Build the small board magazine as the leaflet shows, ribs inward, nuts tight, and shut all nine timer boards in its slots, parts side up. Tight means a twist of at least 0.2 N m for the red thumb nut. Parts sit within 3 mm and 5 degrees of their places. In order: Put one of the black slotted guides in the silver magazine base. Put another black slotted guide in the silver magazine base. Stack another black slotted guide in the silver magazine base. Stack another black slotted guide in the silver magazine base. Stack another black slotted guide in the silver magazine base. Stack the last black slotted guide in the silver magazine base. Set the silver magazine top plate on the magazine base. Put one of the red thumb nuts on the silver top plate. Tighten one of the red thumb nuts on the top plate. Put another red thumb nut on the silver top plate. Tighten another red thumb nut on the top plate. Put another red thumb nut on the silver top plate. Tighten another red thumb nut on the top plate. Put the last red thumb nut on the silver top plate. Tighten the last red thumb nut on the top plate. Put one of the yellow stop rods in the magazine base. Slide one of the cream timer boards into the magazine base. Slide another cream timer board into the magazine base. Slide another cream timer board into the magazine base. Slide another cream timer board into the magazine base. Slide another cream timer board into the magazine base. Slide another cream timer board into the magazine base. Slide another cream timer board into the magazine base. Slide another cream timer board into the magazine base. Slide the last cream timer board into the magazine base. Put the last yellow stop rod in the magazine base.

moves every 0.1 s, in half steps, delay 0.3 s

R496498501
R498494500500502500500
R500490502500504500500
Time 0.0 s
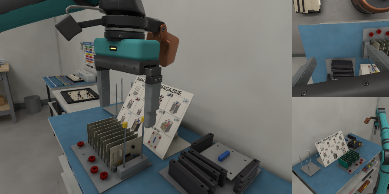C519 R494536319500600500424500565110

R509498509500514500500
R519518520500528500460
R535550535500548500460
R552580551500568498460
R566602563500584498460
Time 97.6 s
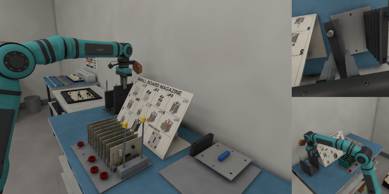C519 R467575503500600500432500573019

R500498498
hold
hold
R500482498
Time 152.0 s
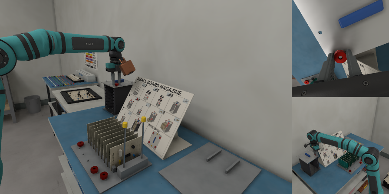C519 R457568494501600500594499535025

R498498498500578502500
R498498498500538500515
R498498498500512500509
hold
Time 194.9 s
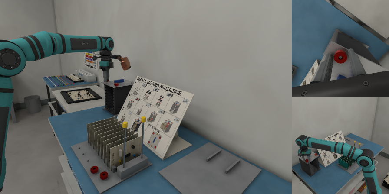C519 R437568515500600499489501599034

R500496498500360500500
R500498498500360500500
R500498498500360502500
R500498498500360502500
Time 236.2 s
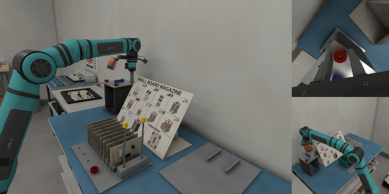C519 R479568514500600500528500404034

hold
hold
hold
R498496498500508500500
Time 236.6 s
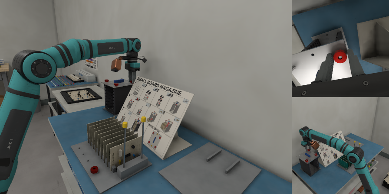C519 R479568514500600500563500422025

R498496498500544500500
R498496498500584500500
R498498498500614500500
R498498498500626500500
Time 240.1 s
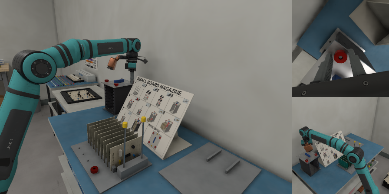C519 R479568514500600500528500404034

hold
hold
hold
R498496498500508500500
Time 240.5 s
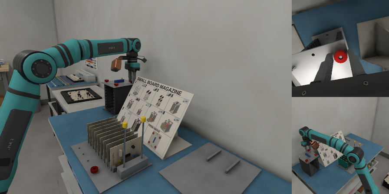C519 R479568514500600500563500423025

R498498498500544500500
R498498498500584500500
R498498498500614500500
R498498498500628500500
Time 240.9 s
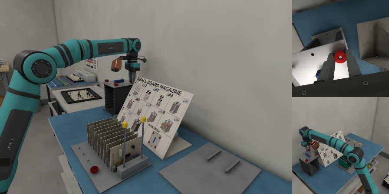C519 R479568514500600500558500419024

R498498498500632500500
R498498498500632498500
R498498498500632498500
R498498498500632500500
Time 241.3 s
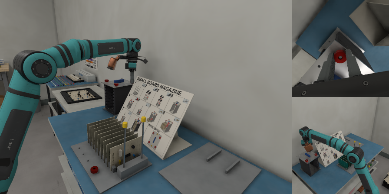C519 R479568514500600500493500400024

R498498498500634500500
R498498498500634500500
R498498498500632500500
R498498498500626500500
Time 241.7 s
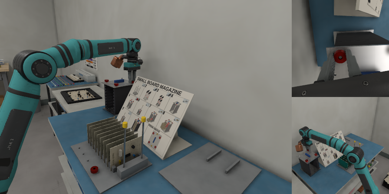C519 R479568514500600500426500433024

R498498498500590500500
R498498498500550500515
R498498498500518500510
hold
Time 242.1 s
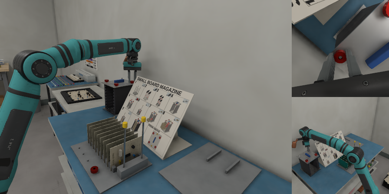C519 R479568514500600500400500497024

hold
R500496498500492500500
R500496498500456500500
R500496498500416500500
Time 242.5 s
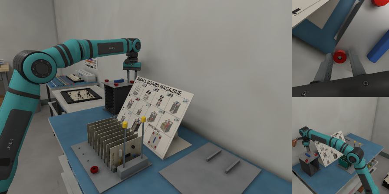C519 R479568514500600500400500505034

R498498498500386500500
R498498498502372500500
R500498498500368500500
R500498498500368500500
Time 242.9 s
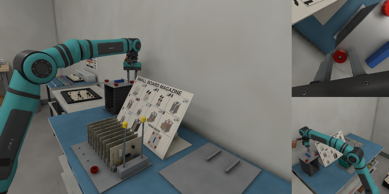C519 R479568514500600500405500468034

R500498498500368500500
R498498498500368500500
R498496498500366500500
R500496498498366500500
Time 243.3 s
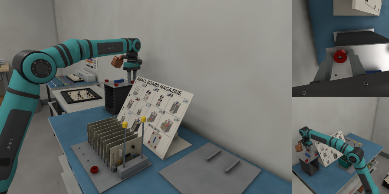C519 R479568514500600500453500412034

R500498498498368500500
R500498498498374500500
R500498498500410500500
R498496498500450500479
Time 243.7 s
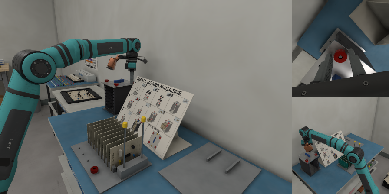C519 R479568514500600500528500404034

hold
hold
hold
hold
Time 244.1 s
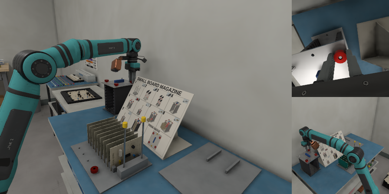C519 R479568514500600500563500423025

hold
R498498498500544500500
R498498498500586500500
R498498498500618500500
R498498498500628500500
R498498498500632500500
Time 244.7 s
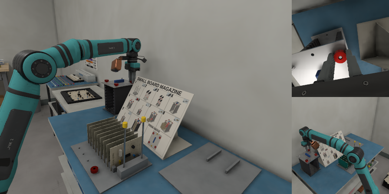C519 R479568514500600500554500416024

R498498498500632500500
R498498498500634500500
R498498498500632500500
R498498498500632500500
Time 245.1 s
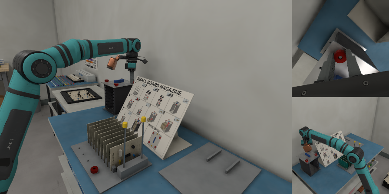C519 R479568514500600500484500401024

R498498498500632500500
R498498498500634500500
R498498498500626498500
R498498498500590498500
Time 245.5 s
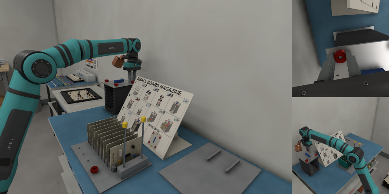C519 R479568514500600500420499440024

R497498496500550500515
R497498496500518500510
hold
hold
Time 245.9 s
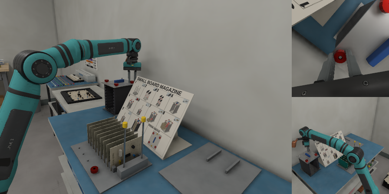C519 R479568514500600500400500501024

R500498498500492498500
R500496498500458498500
R500496498500416500500
R500496498500386500500
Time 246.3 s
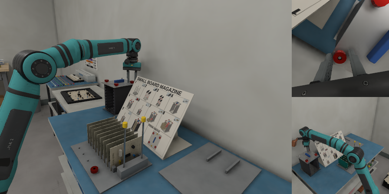C519 R479568514500600500400500505034

R500498500500372500500
R498498498500368500500
R498498498500368502500
R500498498500368502500
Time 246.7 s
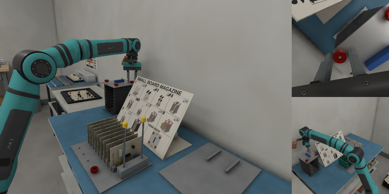C519 R479568514500600500409500460034

R500498498500368500500
R500498498500366500500
R498496498500366500500
R498498498498368500500
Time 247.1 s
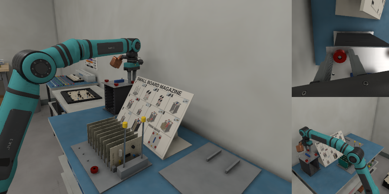C519 R479568514500600500462500408034

R500498498498374500500
R500498498500410500500
R500496498500450500479
hold
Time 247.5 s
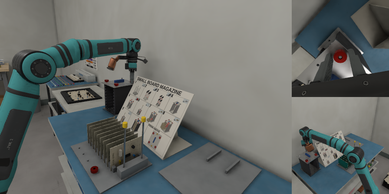C519 R479568514500600500537500407034

hold
hold
R498498498500508500500
R498498498500544500500
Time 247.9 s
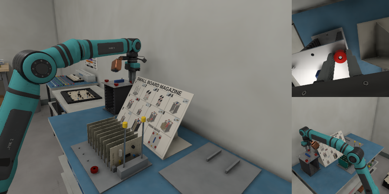C519 R479568514500600500564500423025

R498498498500584500500
R498498498500614500500
R498498498500628500500
R500498498500632500500
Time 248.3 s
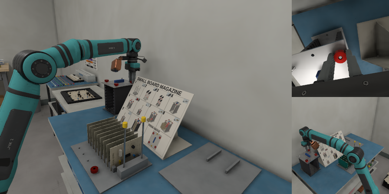C519 R479568514500600500553500415025

R500498498500632500500
R500498498500632500500
R500498498500632500500
R500498498500634500500
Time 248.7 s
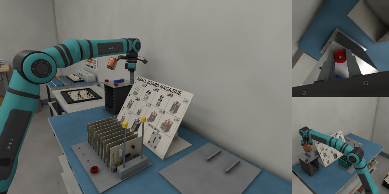C519 R479568514500600500484500401024

R498498498500634500500
R498498498500632500500
R498498498500626498500
R497498496500590498500
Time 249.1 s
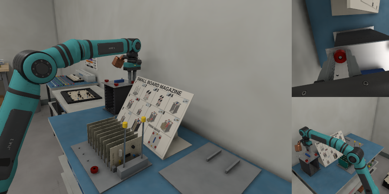C519 R479568514500600500420500440024

R497498496500550498514
R497498496500518498510
hold
R500498498500500500500
